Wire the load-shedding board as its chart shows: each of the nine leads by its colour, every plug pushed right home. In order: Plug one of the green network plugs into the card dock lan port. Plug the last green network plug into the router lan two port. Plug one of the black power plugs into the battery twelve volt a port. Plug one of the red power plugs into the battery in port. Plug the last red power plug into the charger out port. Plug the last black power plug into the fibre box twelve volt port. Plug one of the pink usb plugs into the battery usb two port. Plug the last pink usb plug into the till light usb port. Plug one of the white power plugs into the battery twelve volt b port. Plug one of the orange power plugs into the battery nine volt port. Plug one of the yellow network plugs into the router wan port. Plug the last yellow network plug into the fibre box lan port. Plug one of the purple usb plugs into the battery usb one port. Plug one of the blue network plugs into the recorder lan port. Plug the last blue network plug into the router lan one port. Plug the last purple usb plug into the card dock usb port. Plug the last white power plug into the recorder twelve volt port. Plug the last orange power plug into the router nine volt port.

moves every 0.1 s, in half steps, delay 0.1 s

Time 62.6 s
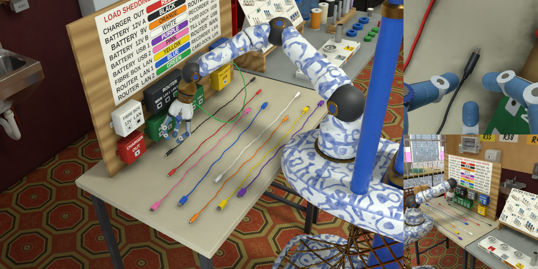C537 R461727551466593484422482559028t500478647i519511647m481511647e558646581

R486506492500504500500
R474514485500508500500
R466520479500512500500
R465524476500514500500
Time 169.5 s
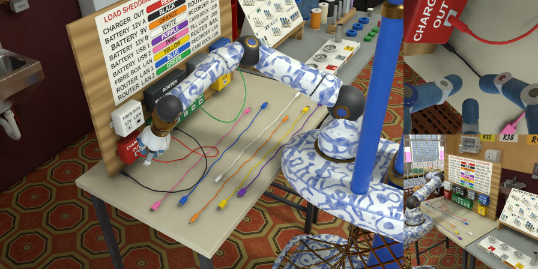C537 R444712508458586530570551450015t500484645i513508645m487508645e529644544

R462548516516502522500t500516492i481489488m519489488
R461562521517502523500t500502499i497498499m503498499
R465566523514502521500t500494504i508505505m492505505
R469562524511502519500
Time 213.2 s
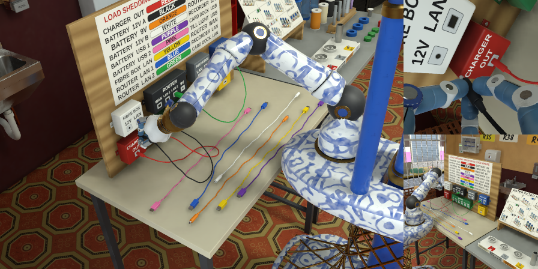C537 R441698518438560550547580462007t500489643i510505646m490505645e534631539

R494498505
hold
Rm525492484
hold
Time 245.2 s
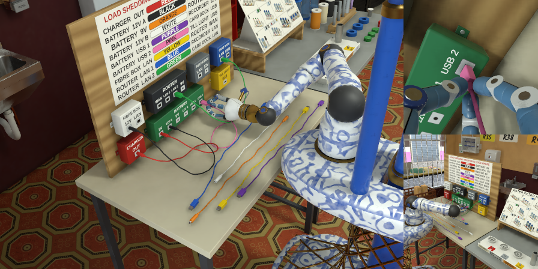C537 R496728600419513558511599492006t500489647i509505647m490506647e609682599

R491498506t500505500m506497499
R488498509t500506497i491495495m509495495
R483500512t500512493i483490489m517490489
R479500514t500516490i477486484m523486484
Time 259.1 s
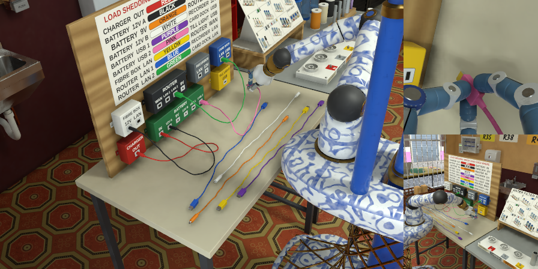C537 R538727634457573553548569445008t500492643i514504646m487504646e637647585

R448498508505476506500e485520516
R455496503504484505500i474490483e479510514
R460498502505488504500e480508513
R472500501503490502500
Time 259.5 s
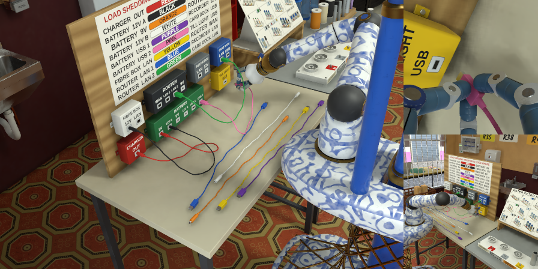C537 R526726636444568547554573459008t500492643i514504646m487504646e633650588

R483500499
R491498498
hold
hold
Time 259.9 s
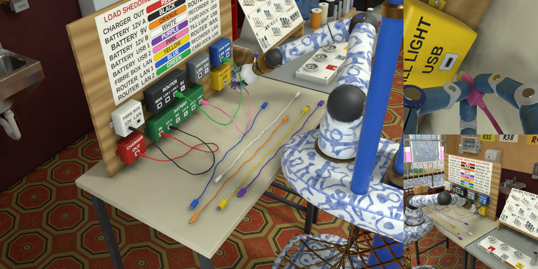C537 R522726636441567545555574462008t500492643i514504646m487504646e630651589

hold
R500500500500498500500
R499500502500500503500
R496500505502502507500
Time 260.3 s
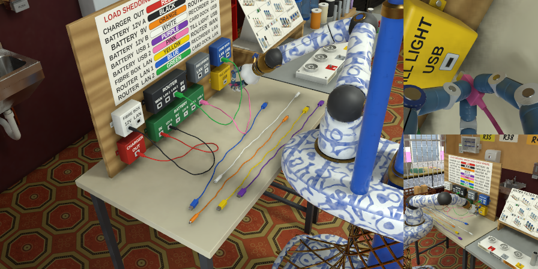C537 R522726636441567545555574462008t500492643i514504646m487504646e630650589

R492502507504502511500
R491502508505502514500
R491500508506504515500
R494500508506504512500
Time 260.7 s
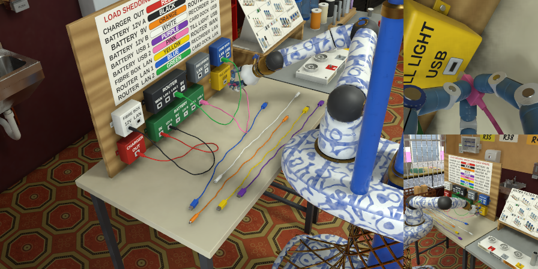C537 R520727637437561547549579464008t500492643i514504646m487504646e634659590

R492502507504502508500
R491500506
R491500506500500503500
R494500505
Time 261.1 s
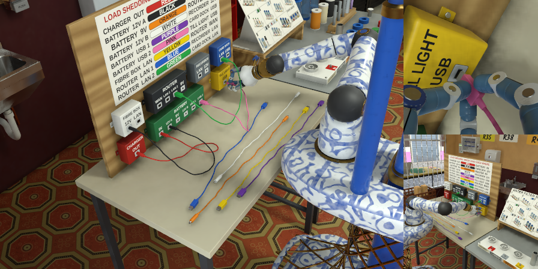C537 R518727639434556550544583465008t500492643i514504646m487504646e635666591

R495500504
R495500504
hold
hold
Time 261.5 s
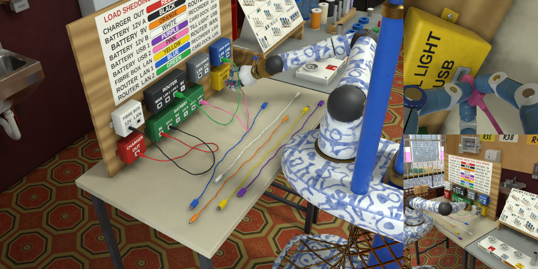C537 R517726640434556550543583465007t500493642i513505646m487504646e635667592

R495502504
R494502505
R494500505502500501500
R492502507503500502500
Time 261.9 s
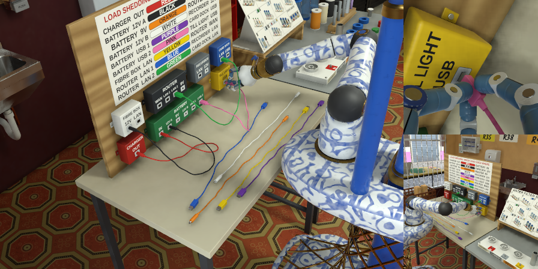C537 R517727640434556550543583465007t500494642i513505646m487505646e634667592

R492502507505500506500
R494502505507502510500
R494502508510502513500
R494502508510500513500
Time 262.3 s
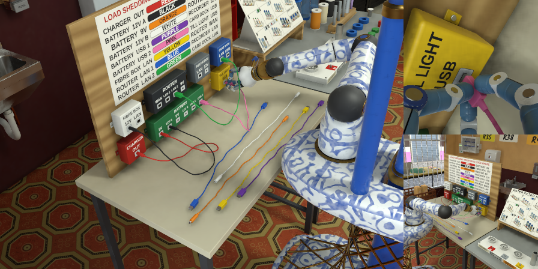C537 R517727640431551552539586468007t500495641i513505646m487505646e636673592

R491502508510500513500
R491500508509500512500
R491500508i475489483m526489483
R490500510i475489484
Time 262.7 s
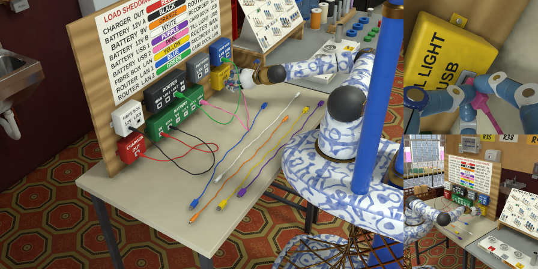C537 R516727640427541555532591474005t500497640i513504645m487504646e640685590

Rt500506497
hold
hold
hold
R499502502
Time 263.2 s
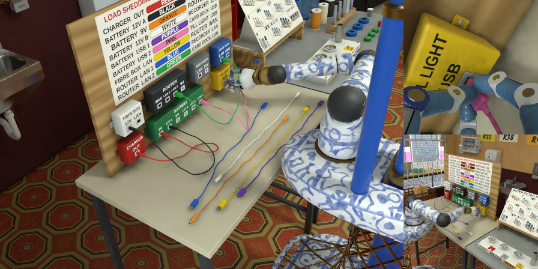C537 R516726640427540555531592474004t500498640i513504645m487504646e640686590

hold
hold
hold
R500500500
hold
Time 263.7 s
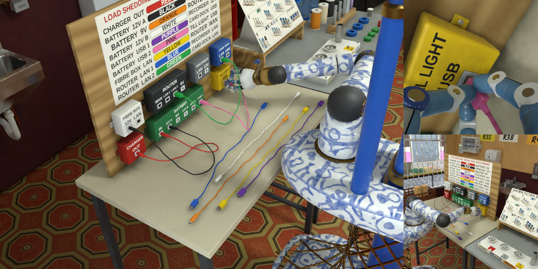C537 R516727640427540555531592474004t500497640i513503645m487504646e640686590

R499500502
hold
hold
R500500500
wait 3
R498500503i476490485m524490485
R492500507t500498501i485495492m515495492
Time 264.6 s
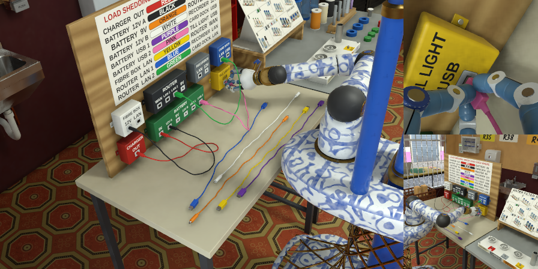C537 R516727640427540555531592474004t500497640i513503645m487503646e640687590

R491500508t500487505i499503499m501503499
R491502508t500481506i506507501m495507501
Rt500481506i506508501m494508501
Rt500490503i506508502m495507501
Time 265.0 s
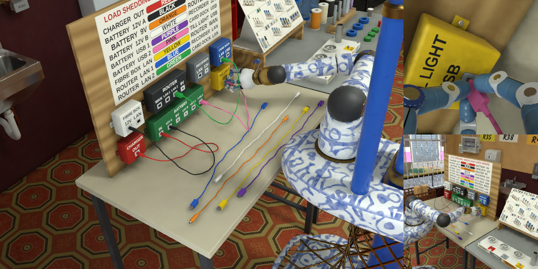C537 R515727641427540555531592474014t500487644i515505645m485506646e639686590

Rt500491503i503504501m497503501
Rt500491503i500501500m499500500
Rt500490504i499499500
Rt500489504m501499500
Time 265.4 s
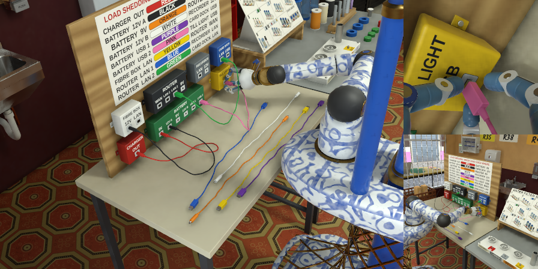C537 R515727641427540555531592474026t500484644i520512647m480512647e639687590

R500500500500500503500t500488505
R504500498504500505500t500487505
R511500496508498509500t500487505
R516502492513498515500t500489503
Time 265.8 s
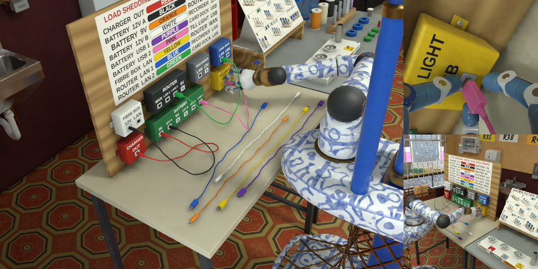C537 R516727641426538556529592475027t500479646i519511647m481511647e640689589

R521504489515498517500
R524504485517498518500t500504499e531578453
R521504486514498518500t500508498e525568454
R516504489512498514500t500508498e518556461
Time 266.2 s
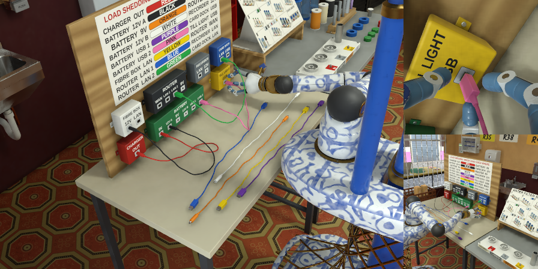C537 R520727638422523557519597486034t500470649i519511647m481511647e647705581

R510502493510498510500t500505498e512540471
R505500496e507522485
R503500500
hold
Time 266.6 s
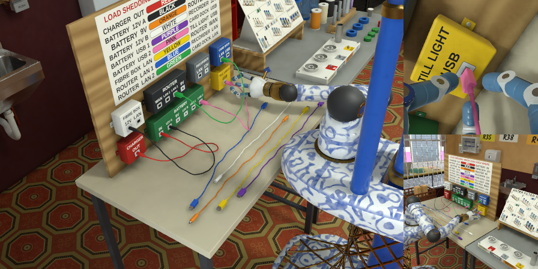C537 R522728636419514558511599492028t500478647i519511647m481511647e650713575

hold
hold
hold
hold
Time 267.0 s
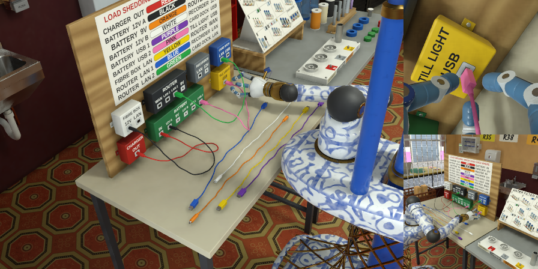C537 R522728636419514558511599492028t500478646i519511647m481511647e650713575

hold
hold
hold
hold
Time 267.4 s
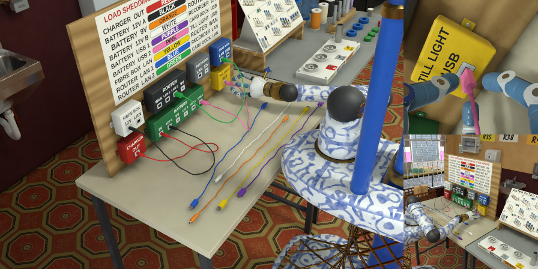C537 R522728636419514558511599492028t500478646i519511647m481511647e650713575

R498502496t500504500i496497500m505497500
R496504495t500505500i495497500e498496503
R496504495m505497500e499492504
R495504496t500505500i495497499m505497499e499494504
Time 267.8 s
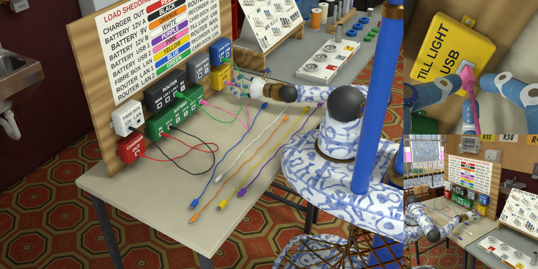C537 R522728636419513558511599492020t500482647i516509647m484509647e650713575

R497500498t500505500i495497500m505497500e499494504
Rt500505500m505497500e501488506
Rt500505500i496498500m504497500
R497498500t500505500i495497500m505497500e498486509
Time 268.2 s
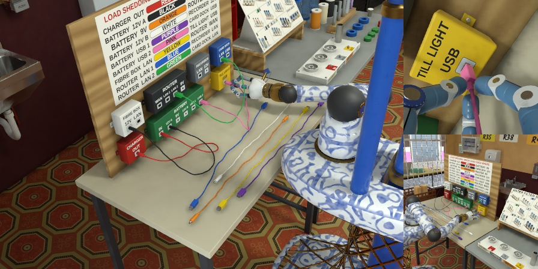C537 R521728635419513558511599492009t500487647i511506647m490506647e649712576

R492498504t500505500i495497500m505497500e495484514
R490498507t500505500i495497500m505497500e491486516
R487498510t500503499i495497498m506497497e488488516
R480500513t500510495i487492492m514492491e482490517
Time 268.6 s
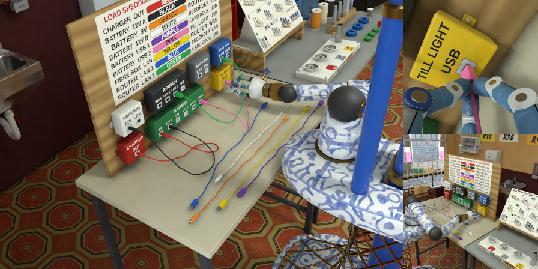C537 R521728636419514558511599492003t500492647i508506648m492505649e649709578

R478500516t500515491i480487486m521488485
R480500513t500516491i478487485m522487485
R480500513m522487485
hold
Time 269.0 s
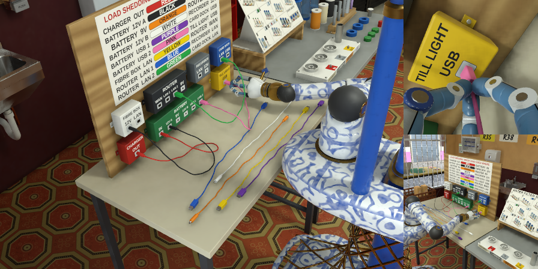C537 R520728637420514558511599492001t500493646i508505647m492505647e647707580

hold
R481500511t500513492i481488487m519489487
R486500509t500502497i492495494m507495494
R489500504t500490499i506503498m494503498
R494498501t500485501i510506500m489506500
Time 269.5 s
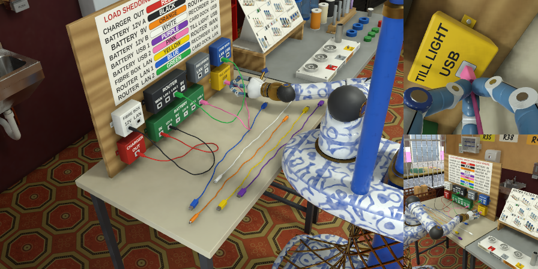C537 R520728637420514558511599492002t500492646i509505646m492504646e648707580

R501498496t500485501i512507501m487508501
R512498491t500491501i511507502m491506501
R520494487t500498500i504503500m496502500
R525488484497500498500i500501500
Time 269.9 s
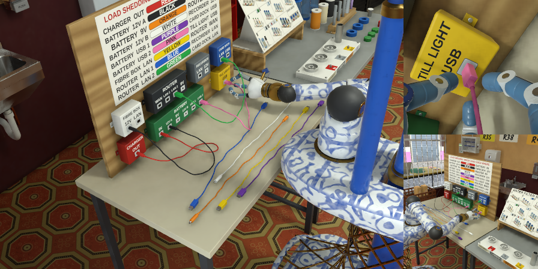C537 R521728635419514558511599492030t500477646i520512647m481511646e648707579

R533480477490506490500i498499500
R536472472483510479500
R537466468476514469500
R537464465468518463500
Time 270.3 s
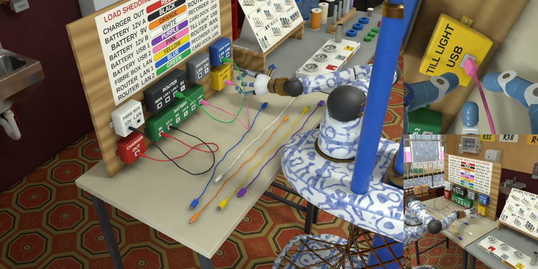C537 R529723631425527560521596482028t500478647i519511646m480511646e654692579

R533464460462518458500
R527466455460514457500
R519468446460510457500
R512472439460504460500
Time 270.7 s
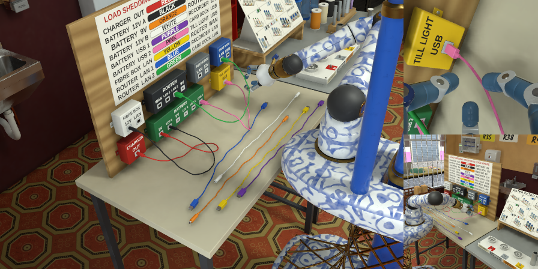C537 R537717622446562556543578455028t500478647i519511646m480511646e645645579

R502474438462498464500e380336400
R491472440469494468500e424412434
R484474432472486471500e469472478
R477480415470476470500
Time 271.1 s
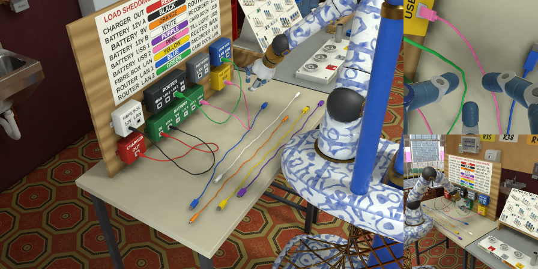C537 R538712608464585538560552440028t500478647i519511646m480511646e624612562

R470482401472466471500
R463484396478458476500
R461488397483454479500
R459492396489450481500
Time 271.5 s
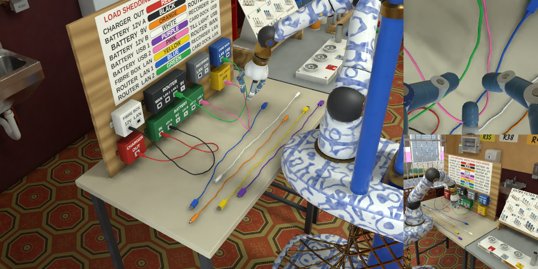C537 R532709587476596515583528452028t500478647i519511646m480511646e621615566

R457494394491448486500
R456496393493444490500
R456500393496442492500
R459506393498440496500
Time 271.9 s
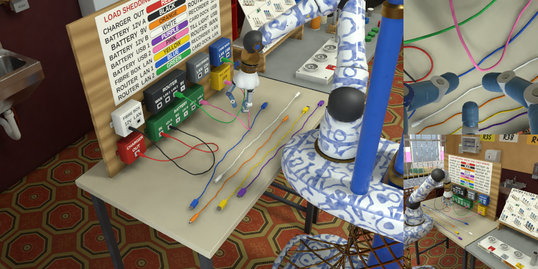C537 R523708563483599502598517487028t500478647i519511646m480511646e611617572

R460510394498440499500
R462514398498440499500
R461520400497442500500
R463526401498442503500e411534515
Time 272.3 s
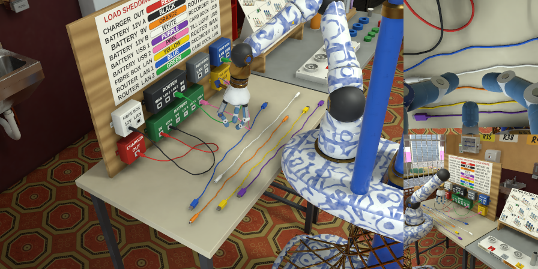C537 R514711541486599496594514531028t500478647i519511646m480511646e595620576

R463530404498442503500
R463538404496442505500
R464544409495446504500
R470542427495456504500
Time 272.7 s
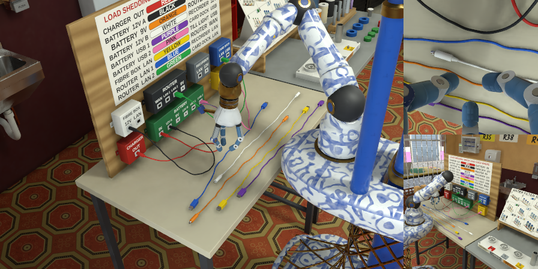C537 R506719519489599488572516568028t500478647i519511646m480511646e574627577

R479538449498470503500
R491528473498484503500
R497516490
hold
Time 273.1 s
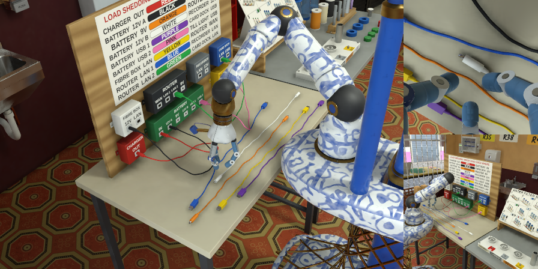C537 R502726510490598484557518580028t500478647i519511646m480511646e560634575

hold
hold
hold
hold
